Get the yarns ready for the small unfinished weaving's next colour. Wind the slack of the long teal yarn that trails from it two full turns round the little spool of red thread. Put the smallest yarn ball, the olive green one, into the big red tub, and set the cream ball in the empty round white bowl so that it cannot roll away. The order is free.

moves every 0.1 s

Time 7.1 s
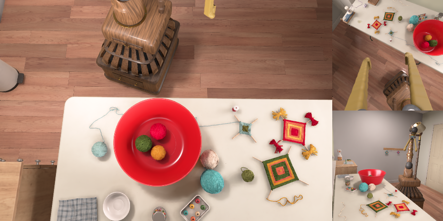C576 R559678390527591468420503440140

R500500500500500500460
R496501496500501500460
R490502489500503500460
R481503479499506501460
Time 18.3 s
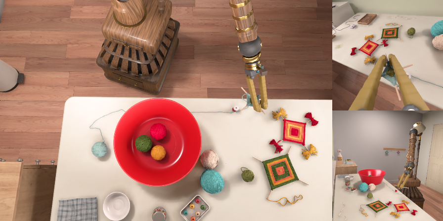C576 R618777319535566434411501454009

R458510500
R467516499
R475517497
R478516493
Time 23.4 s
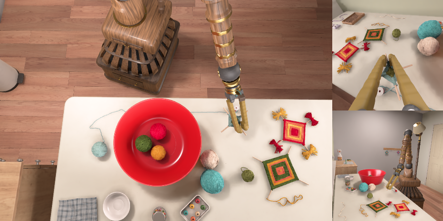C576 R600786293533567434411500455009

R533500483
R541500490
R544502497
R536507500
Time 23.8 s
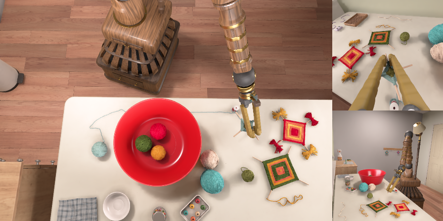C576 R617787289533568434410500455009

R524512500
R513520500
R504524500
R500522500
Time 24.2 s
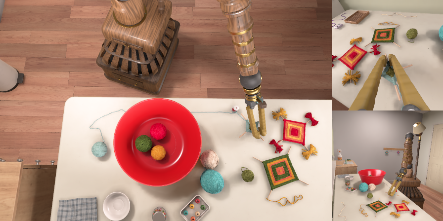C576 R623796289533567434410500455009

R500515500500500499519
R500508500
hold
hold
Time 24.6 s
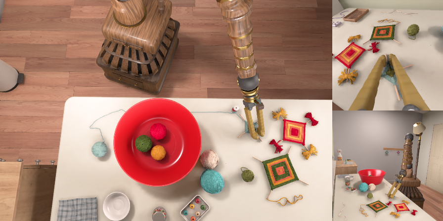C576 R623800289533567434410500456016

hold
hold
hold
hold
R498492497
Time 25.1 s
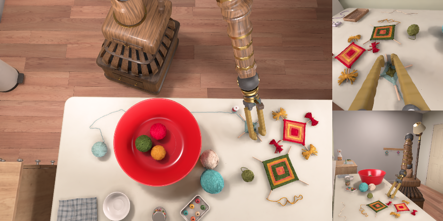C576 R623800289533567434410500456028

R495484492
R489477481499503500500
R484474470498506500540
R480475463498508499540
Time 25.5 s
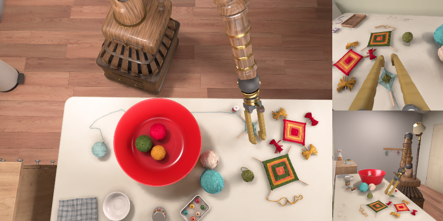C576 R619791280530566431409500459028

R478478458498510499540
R477482455497511500540
R477485454496510500540
R480491455497509499540
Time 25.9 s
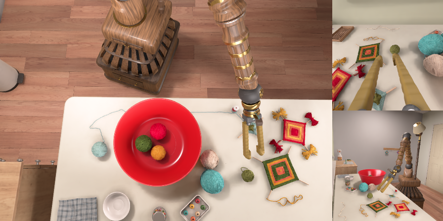C576 R609783261521563426404500473046

R483497459498507499534
R489504470498504500500
R496507482
R499505492
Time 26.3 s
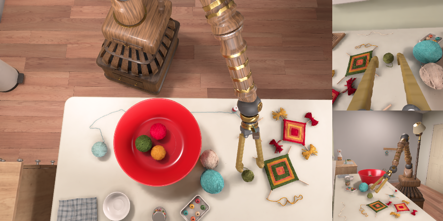C576 R604784247516562423402500480080

R499501498
hold
hold
hold
hold
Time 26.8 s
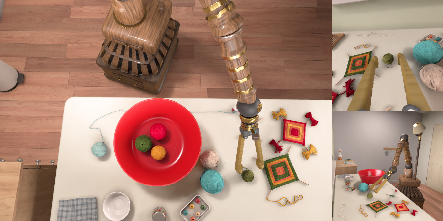C576 R604784246516562423402500480080

R501504496
R502509492
R503515488
R503518485
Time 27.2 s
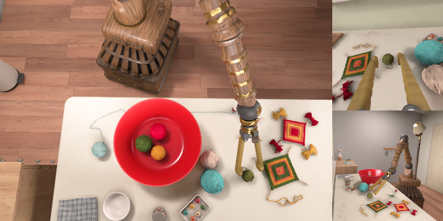C576 R604787244516562423402500480080

R503520483
R504518484
R503514487
R501509491
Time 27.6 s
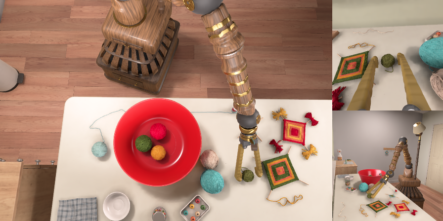C576 R606796236516562423402500480080

R500504496
hold
R500500500
R500500500500500500462
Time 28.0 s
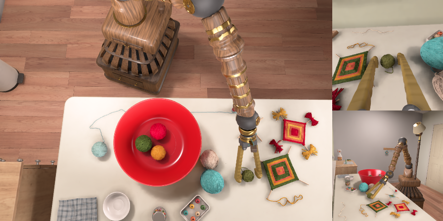C576 R606797235516562423402500480080

hold
hold
hold
hold
hold
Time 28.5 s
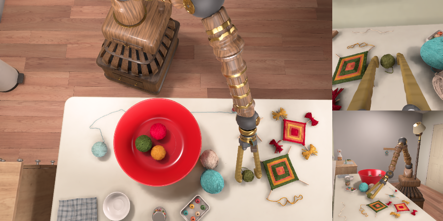C576 R606797235516562423402500480071

hold
hold
hold
hold
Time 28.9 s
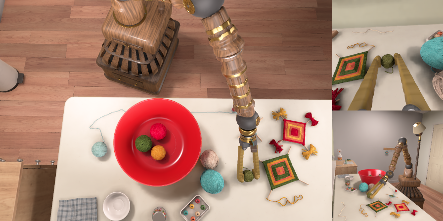C576 R606797235516562423402500480052

hold
hold
R500499500500500500492
hold
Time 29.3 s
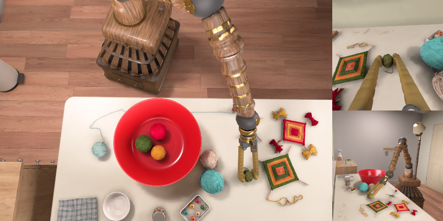C576 R606797235516562423402500480043

hold
hold
hold
R500500500500500500490
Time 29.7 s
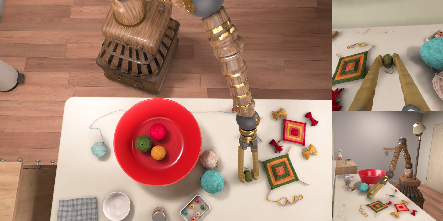C576 R606797235516562423402500480040

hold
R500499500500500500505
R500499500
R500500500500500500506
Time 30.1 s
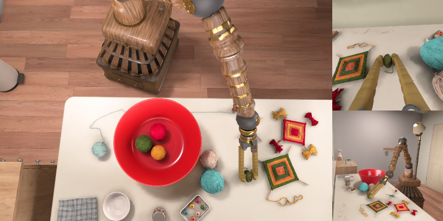C576 R606797235516562423402500480034

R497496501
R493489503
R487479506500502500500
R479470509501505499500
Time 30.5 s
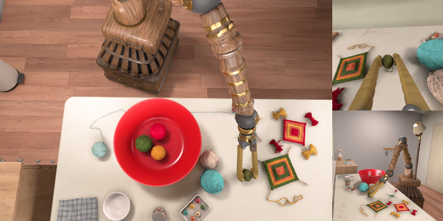C576 R603793236515562423402500481045

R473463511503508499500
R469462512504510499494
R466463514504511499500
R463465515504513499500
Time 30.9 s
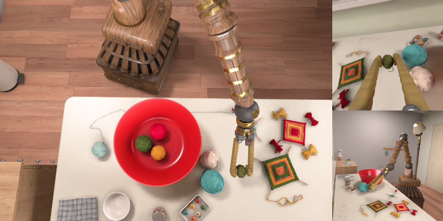C576 R590776242507564424400503494047

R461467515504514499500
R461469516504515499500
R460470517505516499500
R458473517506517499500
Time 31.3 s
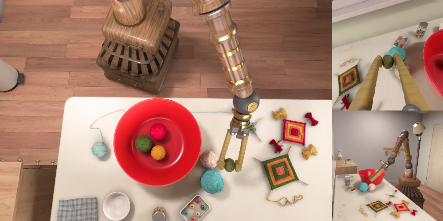C576 R572762249493569428401506516047

R456476518506517499500
R454479518505517499500
R453483519505517499500
R452488519505517499500
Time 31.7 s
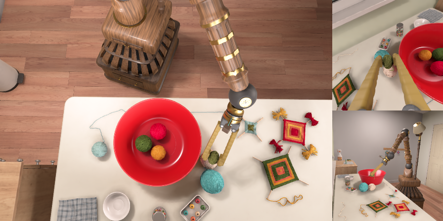C576 R552753257478574437408507540042

R452495519506518499490
R451502519506518499500
R453512519505517499500
R457522518505516500510
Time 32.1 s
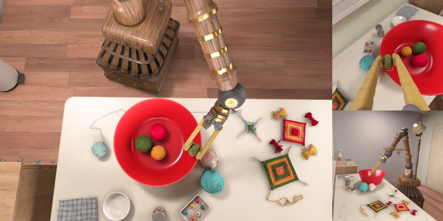C576 R531754265467580449421506562040

R462532515505515500500
R469540512505515499500
R477546510504514499500
R483549507504512499497
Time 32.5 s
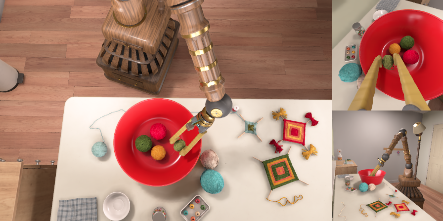C576 R517771271459583463437503577050

R489547505503510499491
R493540503502508499500
R497523502
R499507500501501500500
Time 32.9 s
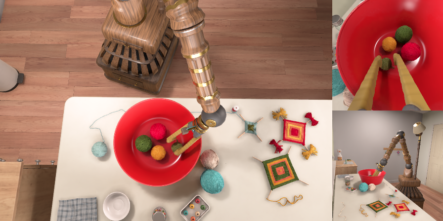C576 R513787272456585471446501584045

hold
hold
R500500500500503500531
R501500500500506499500
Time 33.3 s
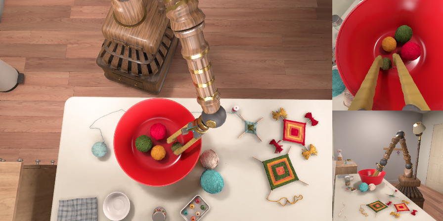C576 R514787272455585472448501585045

R502500500501509498500
R502500499501512498500
R502501499501515497500
R502501499501516497500
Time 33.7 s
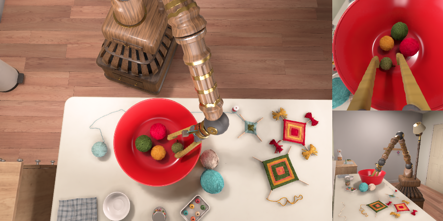C576 R514788272454587481464501593072

R502501499501515497500
R502501500501513498500
R501500500501510498500
R500500500501507499500
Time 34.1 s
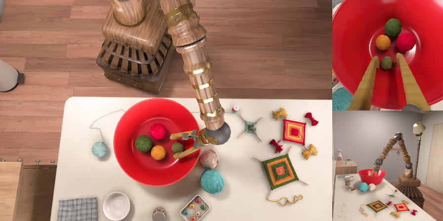C576 R515788272455589491483501599072

R500500499501506499500
R501501500500505499500
R501502500500505499500
R501504500501506499500
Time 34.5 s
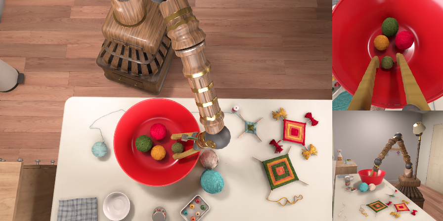C576 R516789271455589496492501600072

R501511499501506499500
R502517499500504499500
R501518500
R501515500500501500500
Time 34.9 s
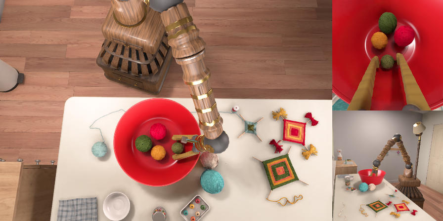C576 R516795271456590499498500600072

R501509500
hold
hold
R500499500500500500472
hold
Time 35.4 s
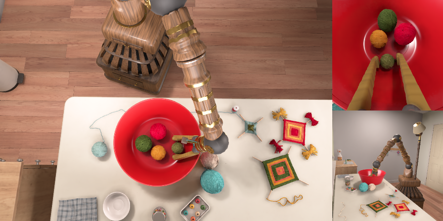C576 R516797271456590500499500600072

hold
hold
hold
hold
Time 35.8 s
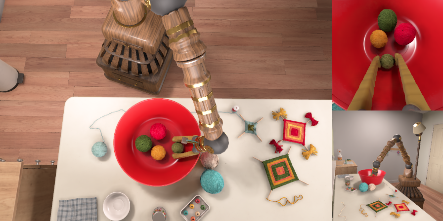C576 R516797271456590500499500600058

hold
hold
hold
hold
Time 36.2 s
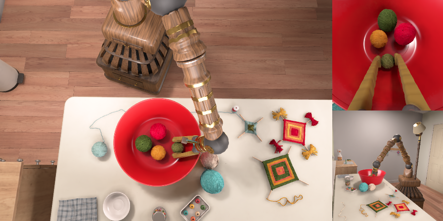C576 R516797271456590500499500600054

hold
hold
hold
hold
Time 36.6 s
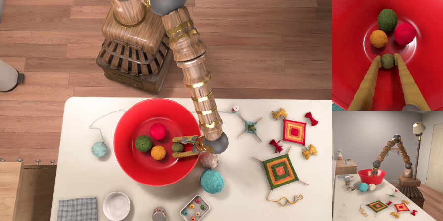C576 R516797271456590500499500600052

hold
hold
R499498501
R497493501500500500490
R495488501500499500500
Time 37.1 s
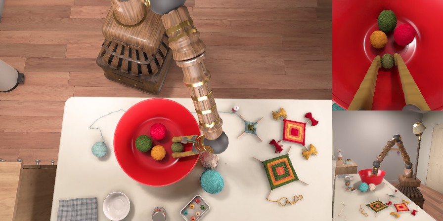C576 R516796271456590500499500600052

R494488501500498500500
R495492501500496500500
R496497500500495501500
R497500500500495501500
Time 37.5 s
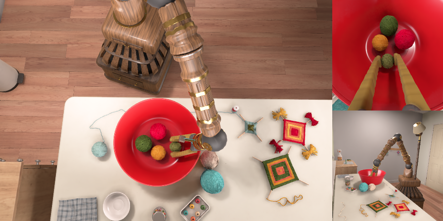C576 R514793272456590498494500600051

R497502500500494501500
R498504500499493501500
R497507501499491501500
R496508500500489501500
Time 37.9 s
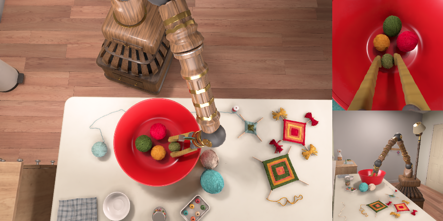C576 R512795272455589492482500598051

R497506500500491501500
R498504500500494501519
R499502500
hold
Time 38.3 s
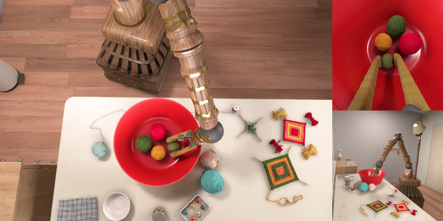C576 R511797271455588488473500596051

hold
hold
hold
hold
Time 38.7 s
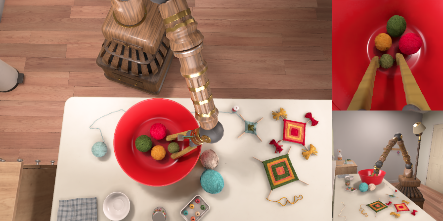C576 R511797272455588488473500596070

hold
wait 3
R500498500
R501491501
R503482501499499500500
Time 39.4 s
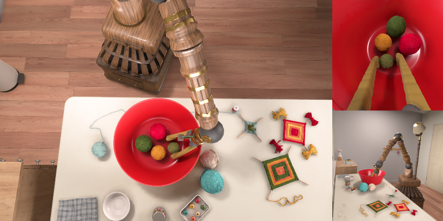C576 R511795272455588488473500596070

R507469502499497501500
R510458504499495502538
R514453505498492503500
R519452506497491504500
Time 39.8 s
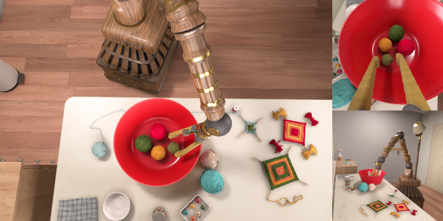C576 R516779273454587482465501594070

R524454508497490504500
R527456508496488504500
R531458508496487505500
R535462509496488505500
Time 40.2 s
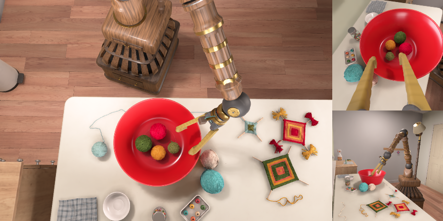C576 R528759277453582468449504586097

R538466509496487505500
R541470508496486505500
R545477506496487505500
R547487503496487505500
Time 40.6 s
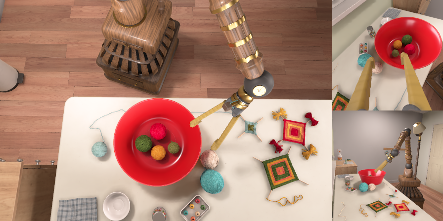C576 R546746280454576454432504574108

R543500499496488504500
R536513494497490503500
R527527487497490503500
R519537482496489503500
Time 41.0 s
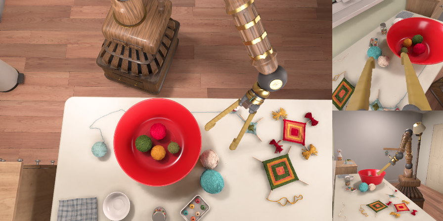C576 R563751278458571443421502561108

R509544478496489503500
R502546477497489503500
R496544478498491502500
R493540480498493502500
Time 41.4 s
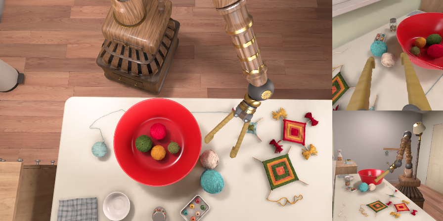C576 R565770268463566435413500549108

R494529485
R496518491
R497509496
hold
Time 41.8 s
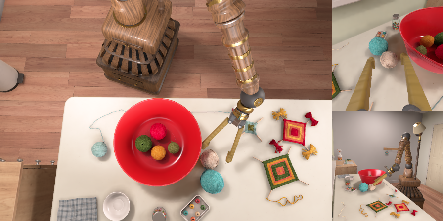C576 R563780263465565433411500546108

hold
R500499500
hold
hold
R497505496
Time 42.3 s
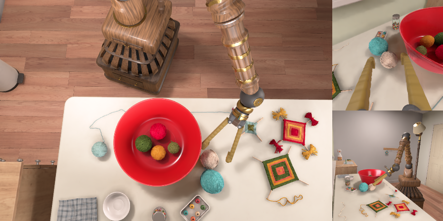C576 R563780263465565433411500546108

R495512491
R492519486
R491523484
R492520487
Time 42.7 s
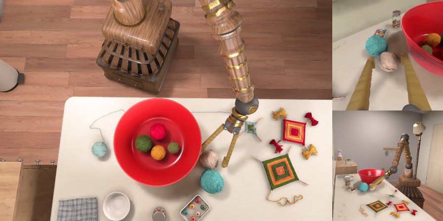C576 R559789257465565433411500546108

R494513491
R497507495
hold
hold
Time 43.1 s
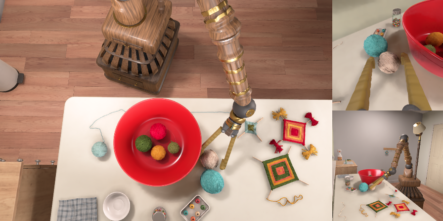C576 R558791255465565433411500546108

R500499501500499500460
R500500500500499500460
R500500500500500500460
hold
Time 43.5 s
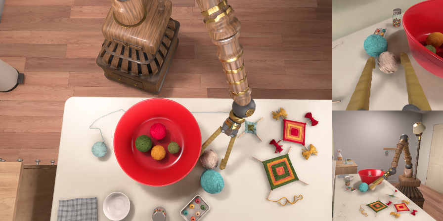C576 R558792255465565432411500545102

R500499500500500500460
R500499500500500500460
hold
hold
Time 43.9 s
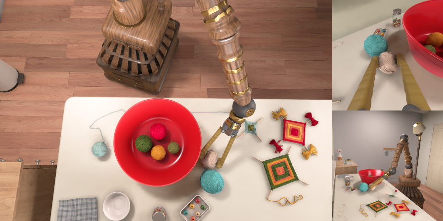C576 R558791255465565433411500546068

hold
hold
hold
hold
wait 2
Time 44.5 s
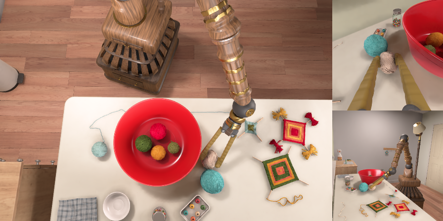C576 R558791255465565433411500546059

R501491500
R501481500
R501468500500501500500
R501459499499502500500
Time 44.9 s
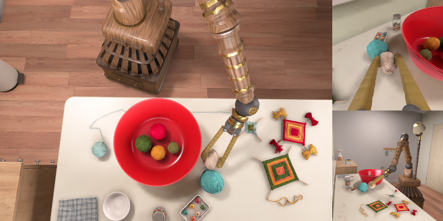C576 R559781255465565433411500546059

R501452497499502500500
R499451495500502500500
R492453488500503500500
R485460481500505500500
